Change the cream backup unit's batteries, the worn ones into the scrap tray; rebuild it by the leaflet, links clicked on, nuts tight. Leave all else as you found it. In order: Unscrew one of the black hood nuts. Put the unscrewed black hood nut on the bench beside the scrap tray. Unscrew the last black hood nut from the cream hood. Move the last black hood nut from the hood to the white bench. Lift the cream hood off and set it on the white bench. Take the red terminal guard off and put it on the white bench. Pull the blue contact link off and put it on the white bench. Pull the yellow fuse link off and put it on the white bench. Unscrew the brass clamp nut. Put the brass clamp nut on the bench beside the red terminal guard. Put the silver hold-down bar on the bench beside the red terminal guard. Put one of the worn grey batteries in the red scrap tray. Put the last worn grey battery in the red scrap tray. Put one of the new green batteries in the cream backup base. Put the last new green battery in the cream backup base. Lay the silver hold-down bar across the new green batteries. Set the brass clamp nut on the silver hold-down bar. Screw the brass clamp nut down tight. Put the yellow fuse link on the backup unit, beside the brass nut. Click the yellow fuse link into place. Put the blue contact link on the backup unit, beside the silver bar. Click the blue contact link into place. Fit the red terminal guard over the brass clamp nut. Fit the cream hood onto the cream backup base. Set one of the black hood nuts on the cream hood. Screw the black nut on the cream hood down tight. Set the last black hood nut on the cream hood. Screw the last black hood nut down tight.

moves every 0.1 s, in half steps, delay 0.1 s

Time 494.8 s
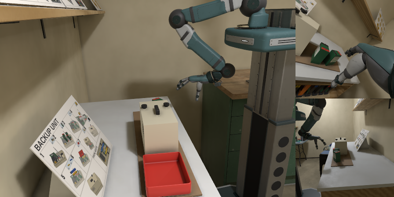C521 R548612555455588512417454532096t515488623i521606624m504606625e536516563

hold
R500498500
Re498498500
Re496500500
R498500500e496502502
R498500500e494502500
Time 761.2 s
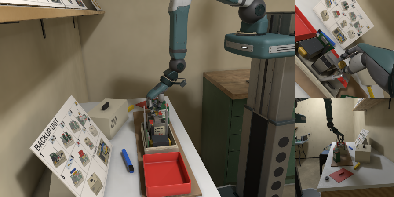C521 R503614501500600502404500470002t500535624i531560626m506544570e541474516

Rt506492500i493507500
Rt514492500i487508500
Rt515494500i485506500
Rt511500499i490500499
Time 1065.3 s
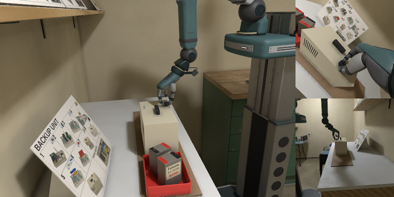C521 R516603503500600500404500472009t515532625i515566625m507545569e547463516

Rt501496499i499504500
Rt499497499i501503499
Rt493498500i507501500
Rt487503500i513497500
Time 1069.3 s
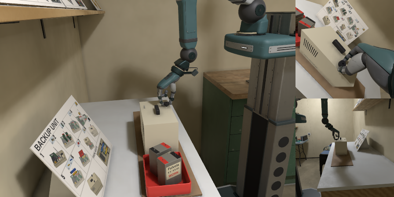C521 R516603503500600500404500472011t515530625i515567625m507545569e547463516

Rt498497500i502503500
Rt491500500i508500500
Rt486504500i514496500
Rt486508500i514493500
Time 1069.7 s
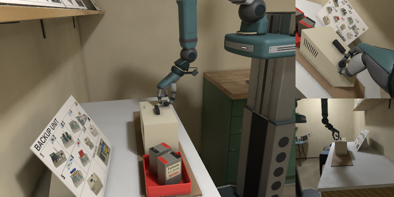C521 R516603503500600500404500472015t511527625i520569626m507545569e547463516

Rt492508500i508493500
Rt501510499i500491498
Rt508513499i494488497
Rt510513498i493487496
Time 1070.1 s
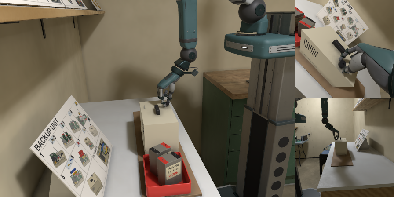C521 R516603503500600500404500472001t501536624i530561625m507545569e547463516

Rt511508499i494490497
Rt511508499
Rt512508498i494490496
Rt512509497i493490496
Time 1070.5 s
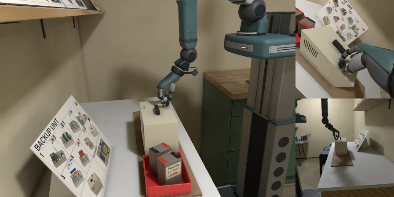C521 R516603503500600500404500472002t503536625i528561626m507545569e547463516

Rt513510497i492490496
Rt513511496i493489496
Rt512513496i495488496
Rt510514495i497487496
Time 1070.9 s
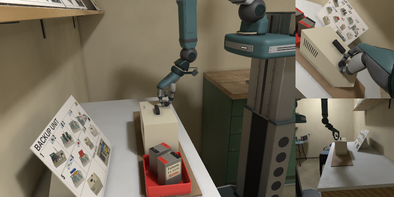C521 R516603503500600500404500472008t511532625i519565626m507545569e547463516

hold
Rt502498499i498502499
Rt501495500i499504500
Rt499496500i500504500
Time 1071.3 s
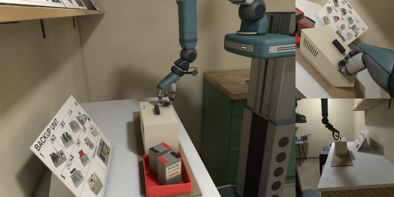C521 R516604503500600500404500472011t517530624i515567625m507545569e547463516

Rt494498500i506502500
Rt487502500i512498500
Rt485506500i515494500
Rt489508500i511493500
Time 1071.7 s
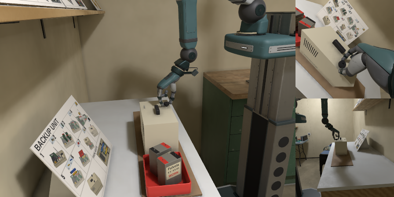C521 R516603503500600500404500472013t508528625i524568626m507545569e547463516

Rt497509499i503492499
Rt506512499i496489498
Rt510513498i493487496
Rt511508499i494491497
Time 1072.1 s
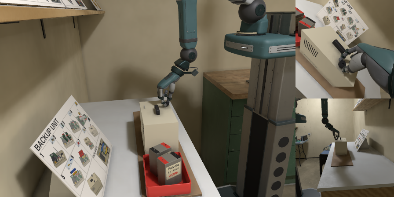C521 R516603503500600500404500472000t503537624i529560625m507545569e547463516

hold
Rt511507499i494491497
Rt511508497i494491496
Rt512509497i494491496
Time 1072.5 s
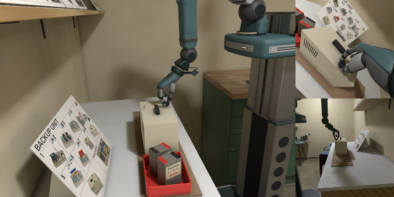C521 R516603503500600500404500472003t505535625i526561626m507545569e547463516

Rt512510496i494490496
Rt512512496i494489496
Rt511513496i495488496
hold
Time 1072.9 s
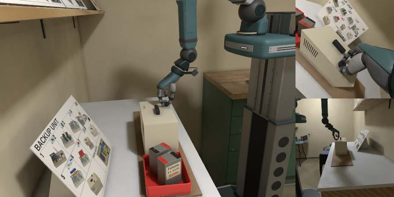C521 R516603503500600500404500472008t512531625i518565625m507545569e547463516

Rt503500499i498501500
Rt502497499i499504500
Rt501496500i499504500
Rt497497500i503503500
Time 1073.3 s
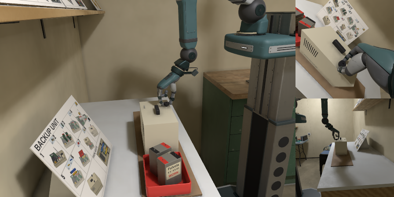C521 R516603503500600500404500472012t517529624i515568625m507545569e547463516

Rt490500500i510500500
Rt485505500i514496500
Rt486507500i513493500
Rt493509499i506492499
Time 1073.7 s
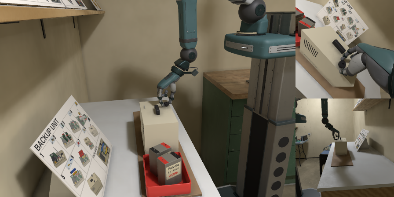C521 R516603503500600500404500472011t505530625i527567626m507545569e547463516

Rt503511499i499490498
Rt509513499i494487497
Rt512508499i494490497
Ri494491497
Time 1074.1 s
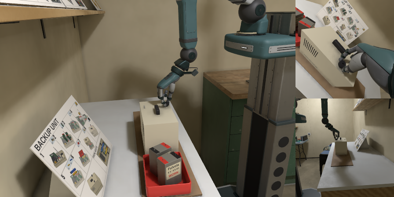C521 R516603503500600500404500472000t502537625i529560625m507545569e547463516

Ri494491497
Rt511508498i494491496
Rt512509497i494491496
Rt513510497i494490496
